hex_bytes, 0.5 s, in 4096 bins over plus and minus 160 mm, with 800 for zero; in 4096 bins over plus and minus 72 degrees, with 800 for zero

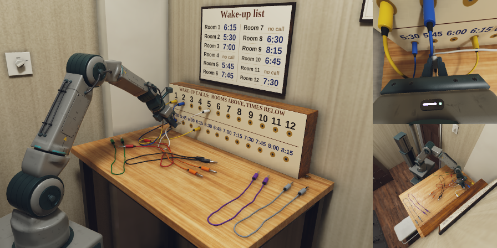R -54 431 1326, 48 76 44, 67 0 -74, 13. Camera 497, 0 31 95, 100 -2 0

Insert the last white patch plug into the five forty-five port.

85080B8257F57AC806FFF
